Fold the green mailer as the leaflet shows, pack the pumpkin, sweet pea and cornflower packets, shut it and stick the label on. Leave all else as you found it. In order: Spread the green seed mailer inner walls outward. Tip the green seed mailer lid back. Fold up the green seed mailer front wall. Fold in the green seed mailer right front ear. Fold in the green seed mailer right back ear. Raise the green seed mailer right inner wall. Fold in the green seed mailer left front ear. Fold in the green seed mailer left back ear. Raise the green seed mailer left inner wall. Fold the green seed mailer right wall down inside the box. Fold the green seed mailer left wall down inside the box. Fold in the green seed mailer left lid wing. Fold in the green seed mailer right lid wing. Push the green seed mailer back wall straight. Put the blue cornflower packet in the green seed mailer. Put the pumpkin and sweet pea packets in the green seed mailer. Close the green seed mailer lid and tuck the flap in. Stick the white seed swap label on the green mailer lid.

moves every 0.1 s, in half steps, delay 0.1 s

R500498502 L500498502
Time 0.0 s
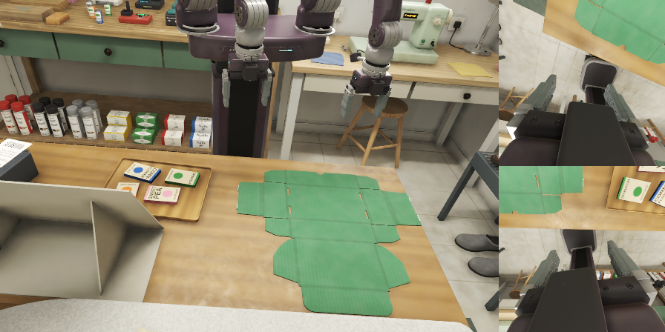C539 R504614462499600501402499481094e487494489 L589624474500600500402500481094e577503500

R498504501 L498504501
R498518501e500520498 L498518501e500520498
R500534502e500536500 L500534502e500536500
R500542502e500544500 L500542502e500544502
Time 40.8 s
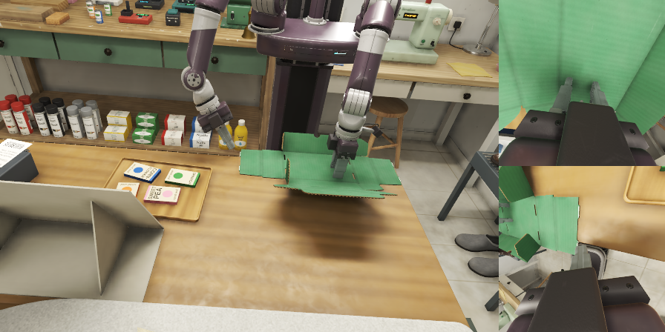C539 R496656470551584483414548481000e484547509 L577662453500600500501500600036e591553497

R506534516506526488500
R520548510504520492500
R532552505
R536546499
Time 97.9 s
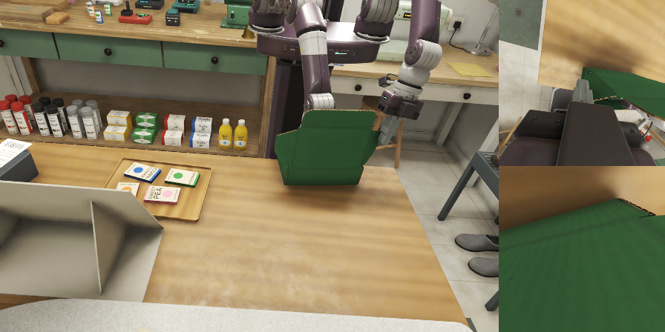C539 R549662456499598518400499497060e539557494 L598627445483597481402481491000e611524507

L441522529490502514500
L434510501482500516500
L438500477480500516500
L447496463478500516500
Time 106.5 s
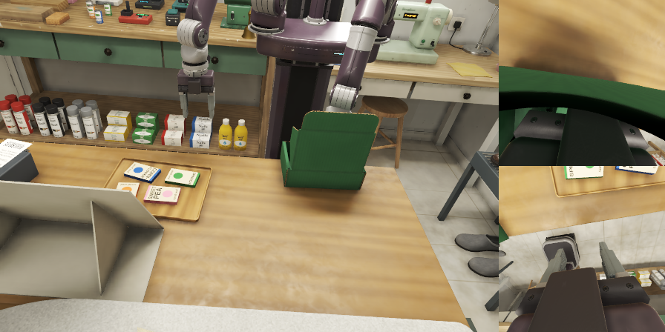C539 R469633474504600498400504501065e490523516 L561657437483589458402481500068e585548498

R480498508 L499498468498506496500
R494498504 L498496476498506498500
L502490502
L503480528
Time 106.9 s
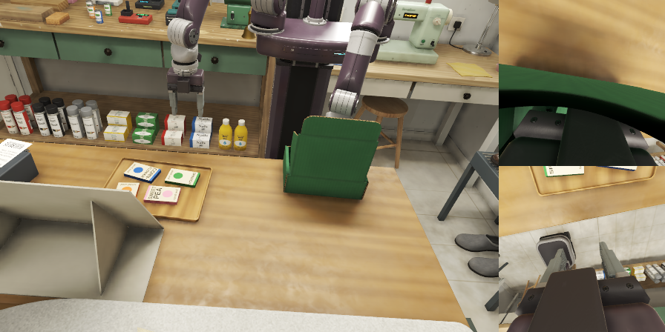C539 R463633476501600500400501503065e487524517 L560657429483589458401484506068e586553497

L503460552
L503444566500500502500
L497434570504496504500
L491436566508490506500
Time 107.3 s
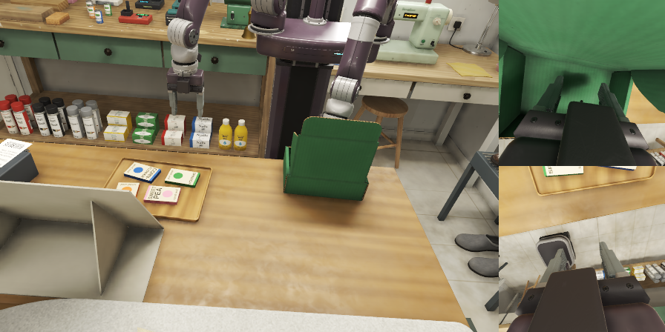C539 R463633476501600500400501503065e487524517 L560650438482589458402483506068e586541501

L479454554514482508500
L467476543518476510500
Re498492494 L463492535520472510500
L463498531520470508500
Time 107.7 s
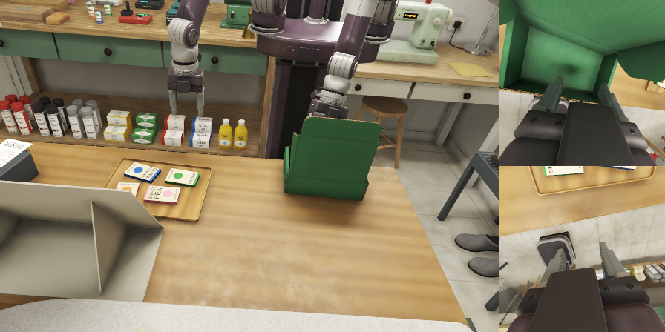C539 R463633476500600500400500503065e487524516 L556640450482591463403477493068e584530508

L464500527520468506500
L466500527520468506500
L467500529520468506500
L465498529520468504500
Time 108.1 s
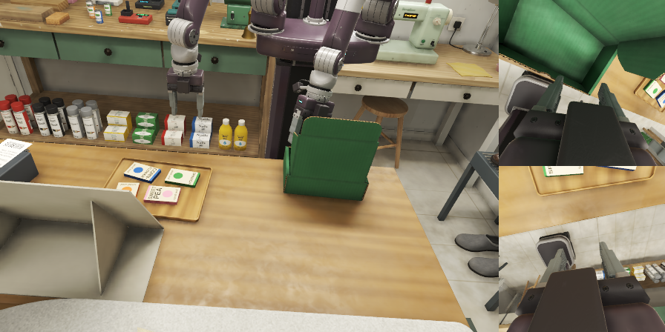C539 R463633476500600500400500503065e487523516 L548640455485595473409475466068e579531510

L466500527518468502500
L468500527518466500497
L468498527516466500497
L468500527516466500500
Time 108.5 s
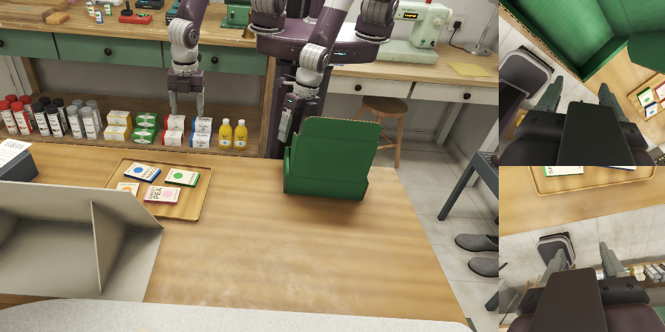C539 R463633476500600500400500503065e487523516 L540640461489598483421480441067e574533511

L468500525514466498500
L468500525514466496500
L468498527512468496500
L468498527510468496500
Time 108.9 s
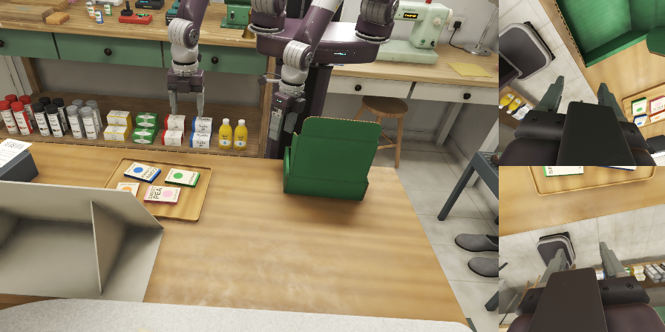C539 R463633476500600500400500503065e487523516 L533641467494599491439490421065e569537513

L468500527510466496500
L468498525508466496500
L472498521506472498500
L480498518504478498500
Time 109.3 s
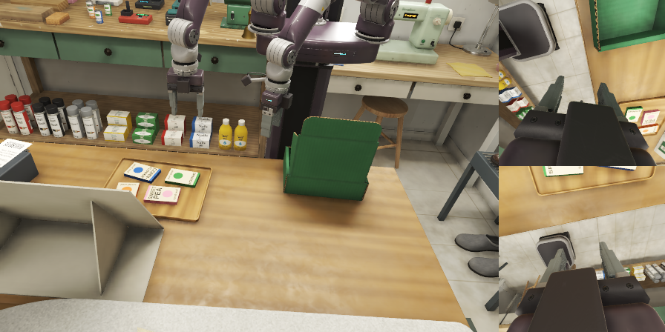C539 R463633476500600500400500503065e487523516 L525640472499600498461498408065e563541514

L490498512502488498500
hold
hold
L502500502500500502500
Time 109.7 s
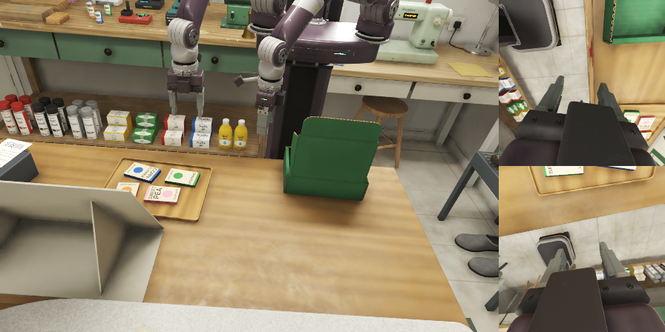C539 R463633476500600500400500503065e487523516 L522640474501600500471500404065e561543515

hold
L502498502
hold
hold
R502496502 L504496502
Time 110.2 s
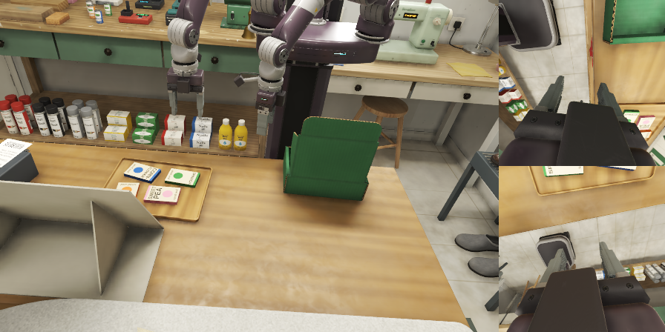C539 R463633476500600500400500503065e487523516 L522641474500600500471500404065e561542515

R504494504 L506496504
L504496504
hold
hold
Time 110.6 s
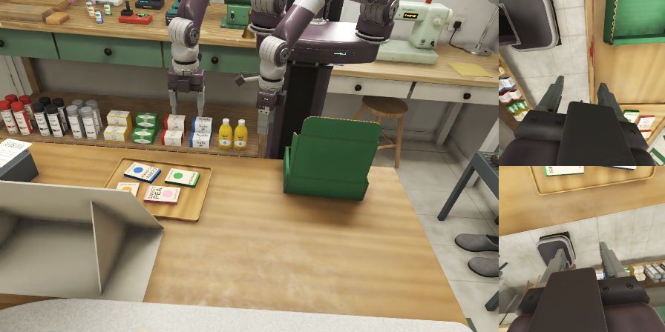C539 R463633476500600500400500503065e487523516 L522640474500600500471500404065e562542515

hold
B501498500
B503492500
B507484500
B511475500
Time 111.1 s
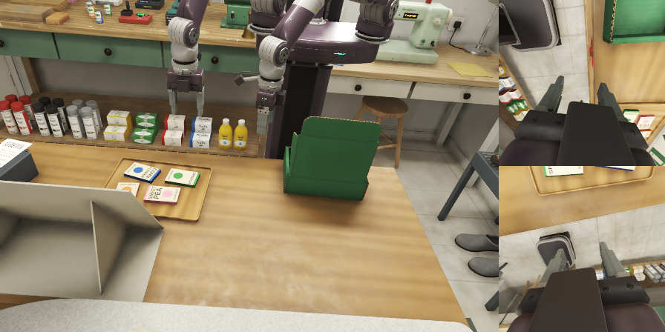C539 R462633476500600500400500503065e486523516 L521640474500600500471500404065e560542515

B515466500
B519458500
B522451500
B524446500
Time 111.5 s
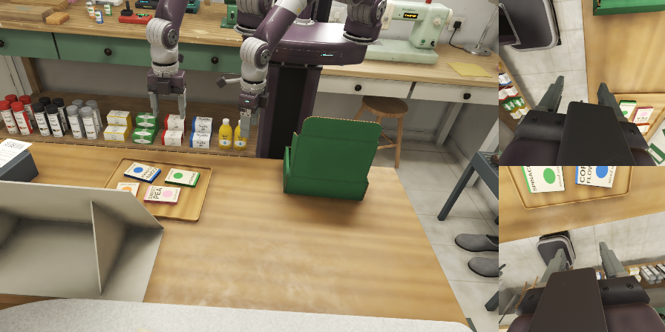C539 R448633470500600500400500503065e472523510 L507640468500600500471500404065e546542509

R500498502 B526442500
B527439500
B527437500
B527438500
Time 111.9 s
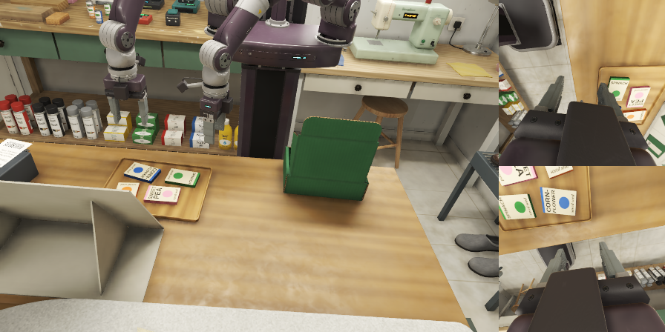C539 R422633459500600500400500503065e447523499 L482640457500600500471500404065e521542498

B527440500
B526442500
B524447500
B521453500
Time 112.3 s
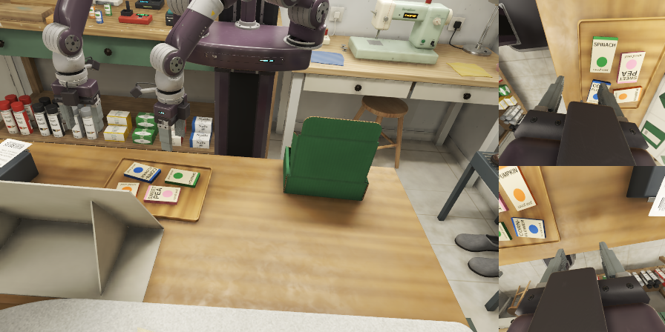C539 R395633448500600500400500503065e420523488 L455640446500600500471500404065e494542487

B518459500
B515467500
B511476500
B507485500
